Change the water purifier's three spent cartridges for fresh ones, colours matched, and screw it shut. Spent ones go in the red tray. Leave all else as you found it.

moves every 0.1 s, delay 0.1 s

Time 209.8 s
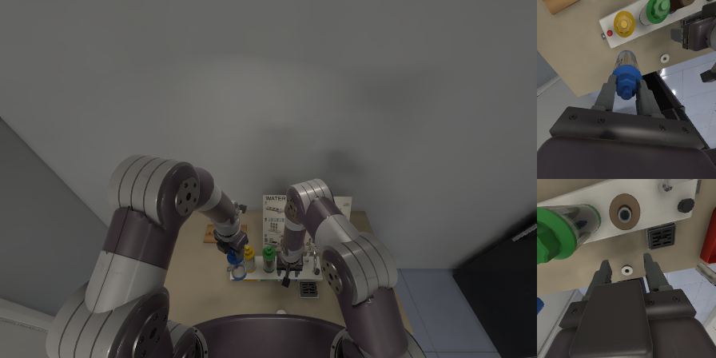C545 R521717337500600500600500496059e525591325 L473671333500600500586500449036e464554297

R507482530500498499500
R506494525500498499500
R504508516500498500500
R502521507
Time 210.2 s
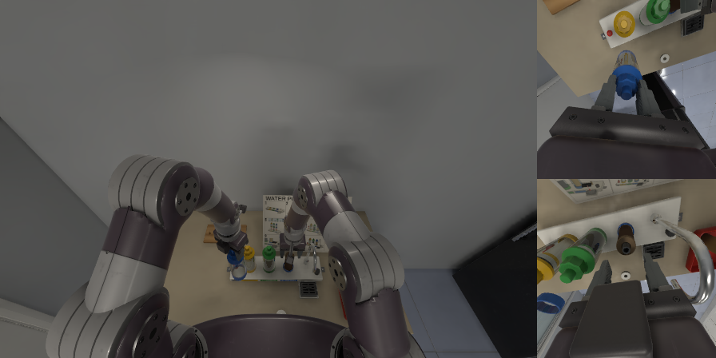C545 R523709351500600500600500499059e530587327 L473671333500600500586500449036e464554297

R501529502
R500532499
R500528498
R500522498
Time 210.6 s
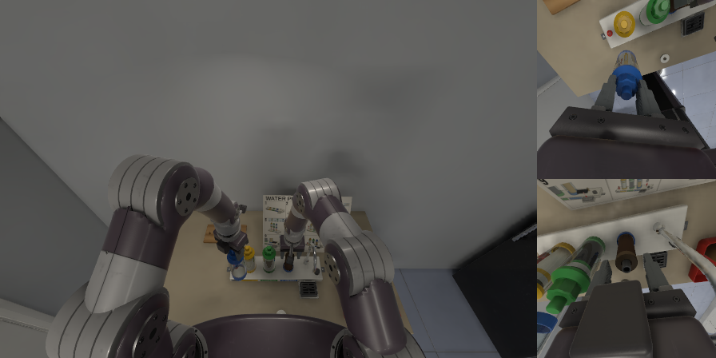C545 R524721353500600499600500500059e530598330 L473671332500600500586500449036e464554297

R500514499
hold
hold
hold
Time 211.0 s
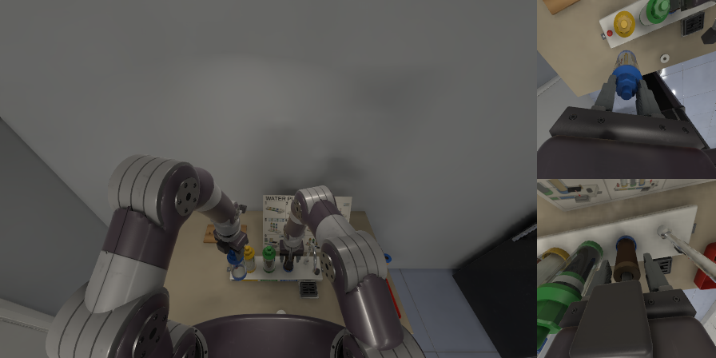C545 R524727353500600500600500500059e530604331 L473671332500600500586500449036e464554297

R500499498500500500460
R500499499500500500460
R500499499500500500461
hold
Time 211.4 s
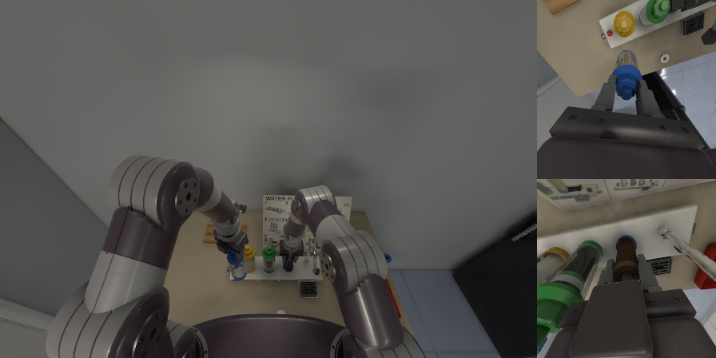C545 R524727353500600500600500500039e530604331 L473671332500600500586500449036e464554297

R501494499
R501485499
R500473499
R500462499
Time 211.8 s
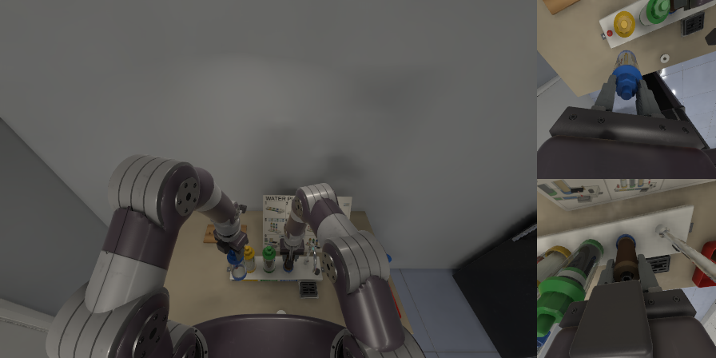C545 R524723353500600500600500500039e530602331 L473671332500600500586500449036e464554297

R500456499
R500455499
R500456499
R500456500
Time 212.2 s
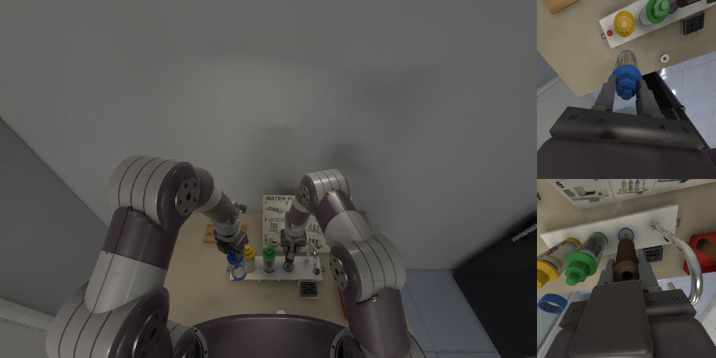C545 R524705353500600500600500500039e531586327 L473671332500600500586500449036e464554297

R500458499
R500463496500499499500
R500472488500496499500
R500483479500493500500
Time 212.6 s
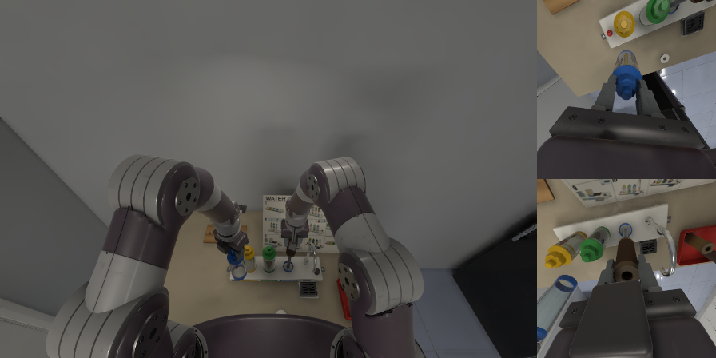C545 R524689352500600500600500502039e533572320 L473671332500600500586500449036e464554297

R499493470500490500500
R499500462499487500500
R502505458499485500500
R507507455500484500500
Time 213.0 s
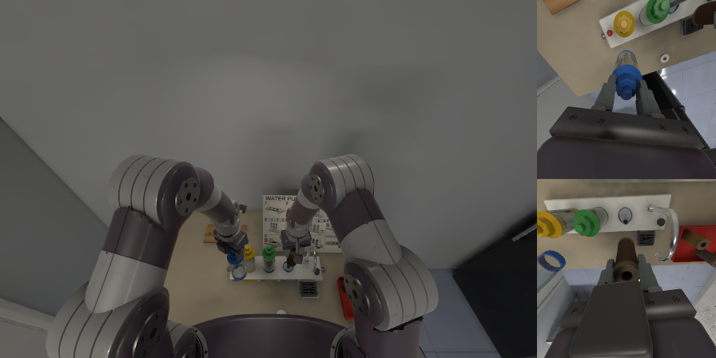C545 R524687339500600500598500518039e532566314 L473671332500600500586500449036e464554297

R516508458500486500500e506499491
R527508464499491500500e515501495
R537508473499497500500e525505495 Le501498504
R544508482499503500500e534507493 Le501497507
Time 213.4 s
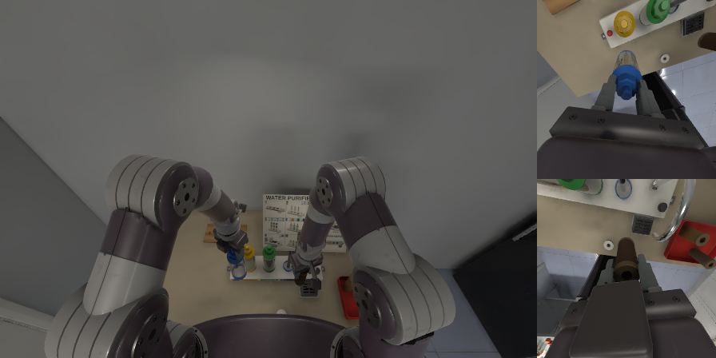C545 R533690323500600500594500535039e535564310 L473669333500600500586500449036e464553297

R549508488500508500500e539509490 Le501498505
R551507490500511500500
R552506491500511500500
R551506492499511500500
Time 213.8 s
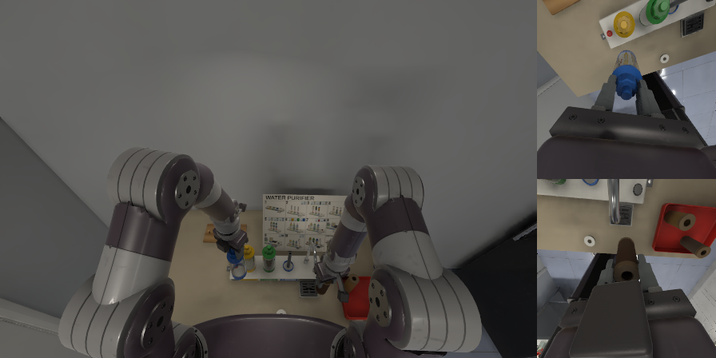C545 R553694318500600501597500524039e550567309 L472669333500600500586500449036e464552299

R552506493499512500500
R553506494500512499500
R552505495500510499500
R547504495500508499500
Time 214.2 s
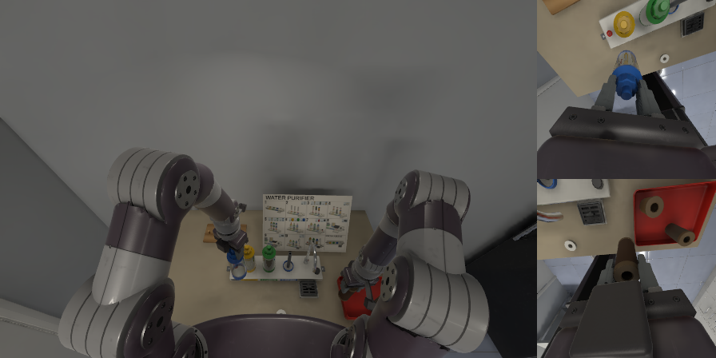C545 R575698314499600500600501508039e571571309 L472669333500600500586500448036e464552298

R537503496500506499500
R526501498500504499500
R515499499
R507499500500501499500
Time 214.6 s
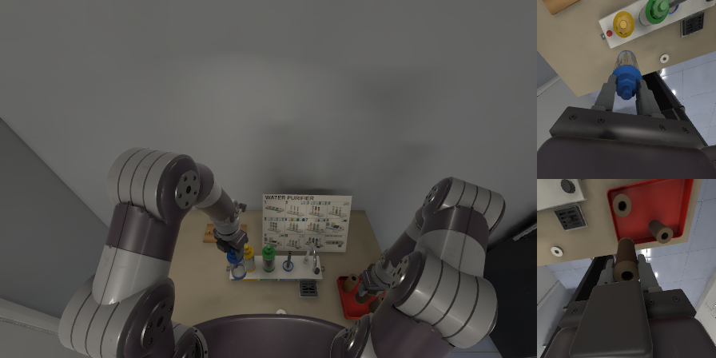C545 R588700313499600500600501501039e584574306 L472669333500600500586500449036e464552299

hold
hold
hold
hold
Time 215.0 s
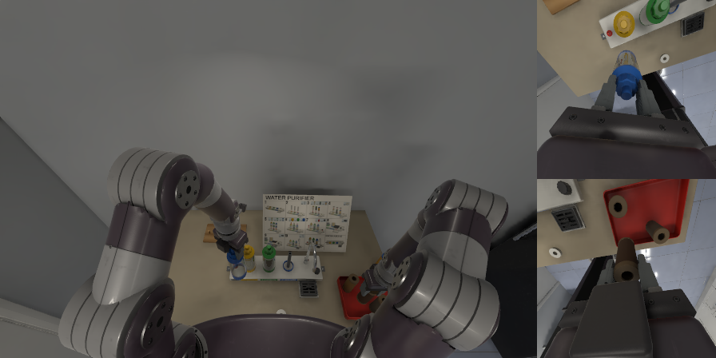C545 R590700313500600500600500500039e584574305 L472669333500600500586500448036e464552299

hold
R498498499
R498498499
hold
R499499499
hold
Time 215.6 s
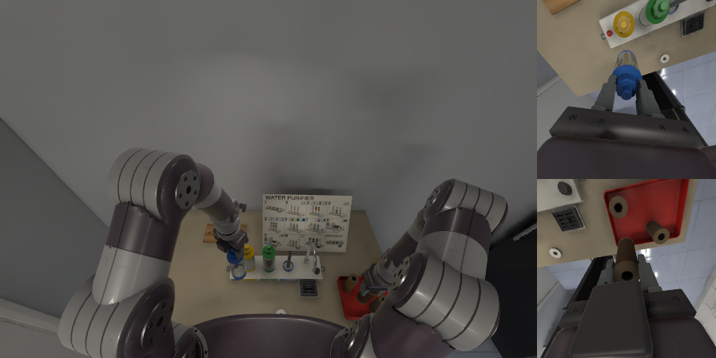C545 R590700313500600500600500500039e584574305 L472669333500600500586500448036e464552299

R499500499
R499507499
R499516499
R499526499
R499533499
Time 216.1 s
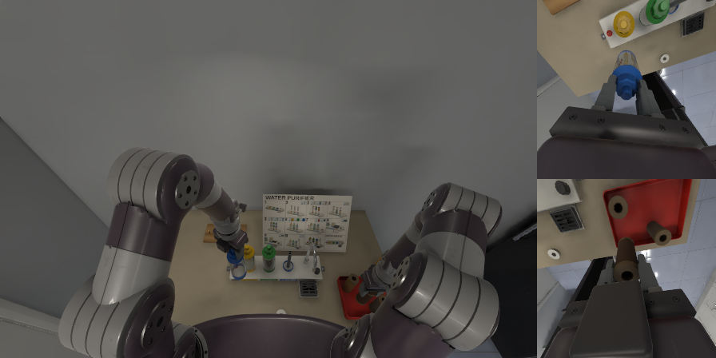C545 R590704313500600500600500500039e584578306 L472669333500600500586500448036e464552299

R499537498
R499537498
R498533498
R498528499
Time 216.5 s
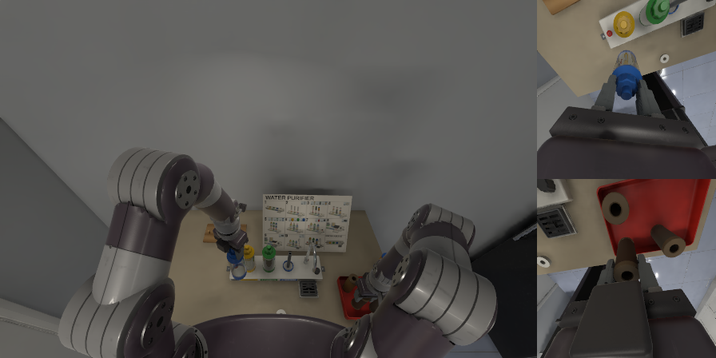C545 R590720313500600499600500500039e584594306 L472669333500600500586500449036e464552299

R499520499
R499514499
R499510499
R499508499
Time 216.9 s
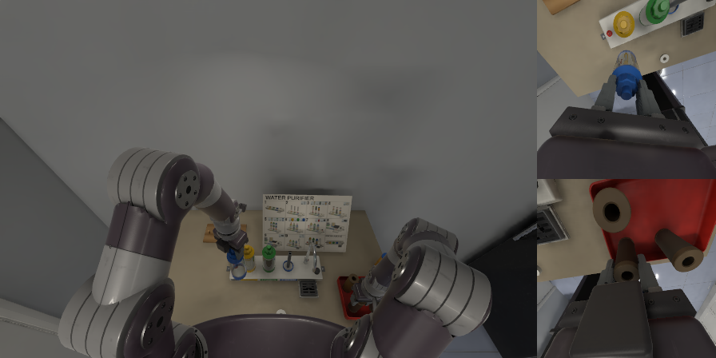C545 R589730313500600500600500500039e584604305 L472669333500600500586500448036e464552299

hold
hold
hold
R499500499500500500517
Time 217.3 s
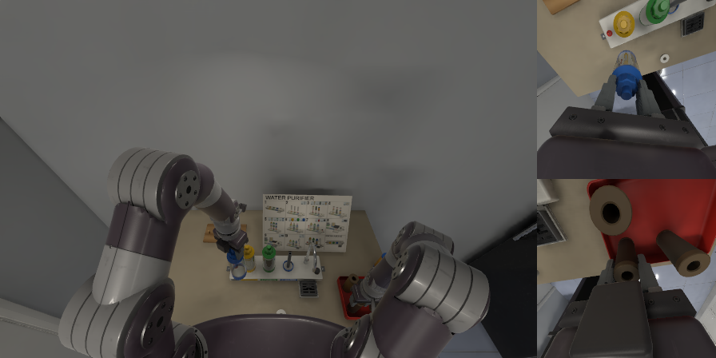C545 R589732313500600500600500500039e584606305 L472669333500600500586500448036e464552299

hold
hold
hold
R500493499
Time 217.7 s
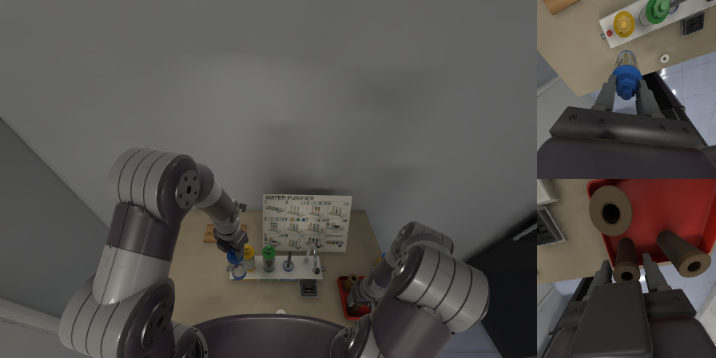C545 R589733313500600500600500500056e584606305 L472669333500600500586500448036e464552299

R500483499
R499474499
R499467499
R502467502
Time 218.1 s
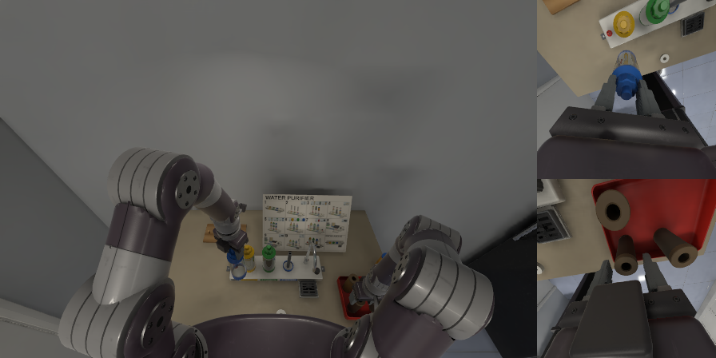C545 R589725313500600500600500500056e584600305 L472669333500600500586500448036e464552299

R508472508
R515482515500501500511
R522492521e523493523 Le500500499
R523499523
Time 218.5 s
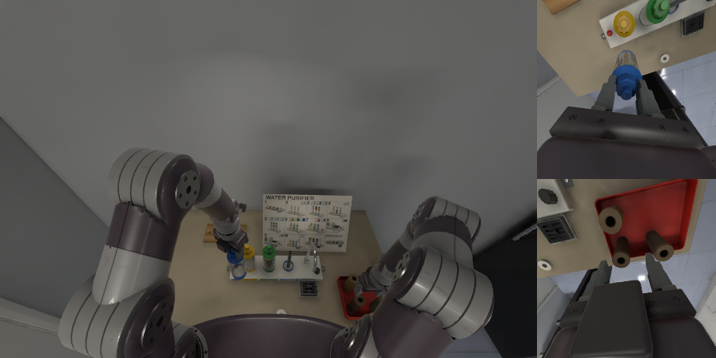C545 R594715318501600500600499500067e587589309 L473669333500600500586500448036e464552299

R522502521
R519502518
R518501517
R522501522
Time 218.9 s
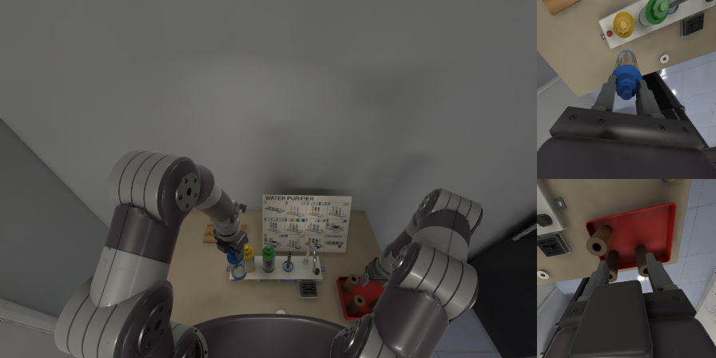C545 R604717328500600500600500499067e594591315 L472670332500600500586500448036e464552298

R530502529
R536503536
R539504539
R537504536
